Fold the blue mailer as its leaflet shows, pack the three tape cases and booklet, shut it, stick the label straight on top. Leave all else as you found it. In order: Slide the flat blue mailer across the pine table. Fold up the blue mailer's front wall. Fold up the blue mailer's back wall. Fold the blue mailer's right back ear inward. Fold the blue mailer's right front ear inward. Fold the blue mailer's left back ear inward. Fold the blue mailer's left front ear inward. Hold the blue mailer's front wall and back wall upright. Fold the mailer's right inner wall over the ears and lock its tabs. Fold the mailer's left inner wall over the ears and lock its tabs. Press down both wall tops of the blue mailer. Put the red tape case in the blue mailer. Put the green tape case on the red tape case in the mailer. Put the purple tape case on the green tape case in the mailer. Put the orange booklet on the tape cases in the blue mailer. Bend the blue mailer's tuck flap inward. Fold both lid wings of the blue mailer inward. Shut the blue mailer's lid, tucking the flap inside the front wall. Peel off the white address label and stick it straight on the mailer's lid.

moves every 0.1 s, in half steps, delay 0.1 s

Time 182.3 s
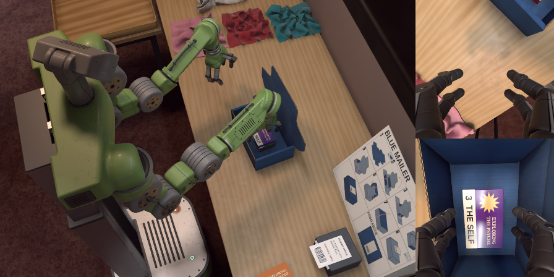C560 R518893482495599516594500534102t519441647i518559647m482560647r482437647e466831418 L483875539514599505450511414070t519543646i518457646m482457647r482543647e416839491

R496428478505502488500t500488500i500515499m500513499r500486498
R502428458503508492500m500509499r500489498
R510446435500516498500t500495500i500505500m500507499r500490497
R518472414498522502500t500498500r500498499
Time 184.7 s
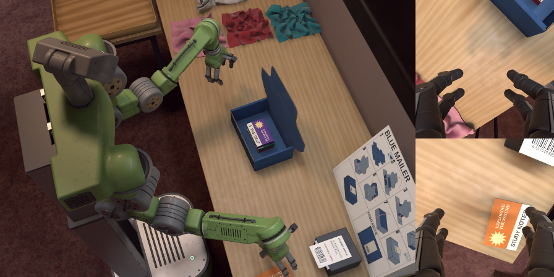C560 R521887358505600505560502420126t519427647i518573647m482573646r482427647e444835376 L483875539514599505450511414070t519543646i518457646m482457647r482543647e417839492

R485512397494536501500
R490508435496522500500
Re507552493
Re504548500
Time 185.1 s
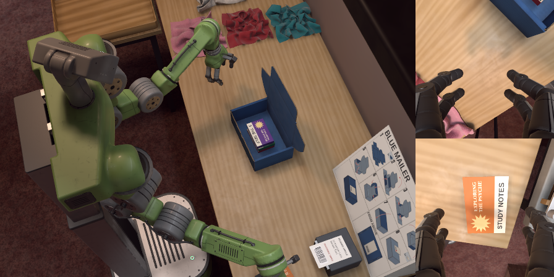C560 R518889341505600503542500409126t519427647i518573646m482573646r482427647e446835372 L483875538514599505450511414070t519543646i518457646m482457647r482543647e417839492

R498498502
Re504550500
hold
R502522500498502502500
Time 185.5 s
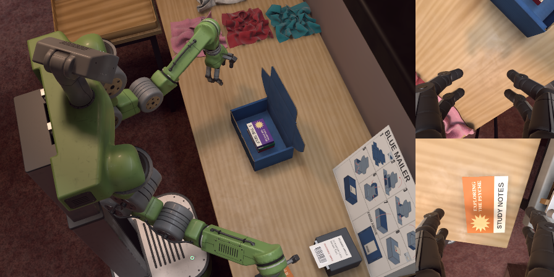C560 R518889341505600502543500410126t519427647i518573646m482573646r482427647e446835372 L483875539514599505450511414070t519543646i518457646m482457647r482543647e417839492

R506560499497502508500
R506574501495502509500
R504560502496500504500
R500542500
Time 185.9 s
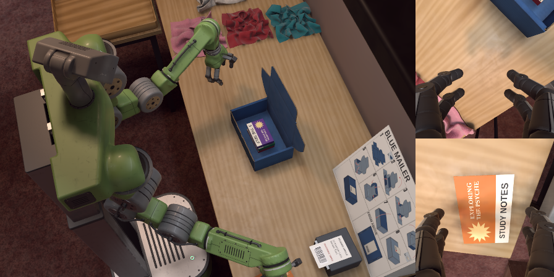C560 R520903341500600500542500409126t519427647i518573646m482573646r482427647e449840371 L483875539514599505450511414070t519543646i518457646m482457647r482543647e417839492

R498532498
R496522500
R498510500
hold
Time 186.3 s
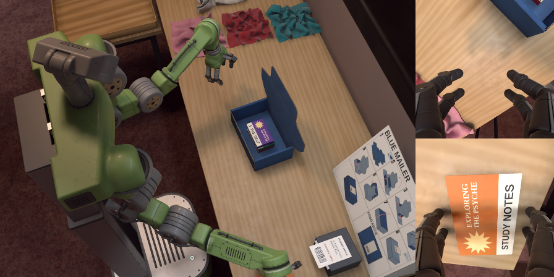C560 R519907341500600500542500409126t519427647i518573646m482573646r482426646e449841371 L483875539514599505450511414070t519543646i518457646m482457647r482543647e417839491

hold
Rt500505500i500494500m500494500r500506500
Rt500511500i500488500m500488500r500512500
Rt500512500i500487500m500487500r500513500
Rt500511500i500488500m500487500r500513500
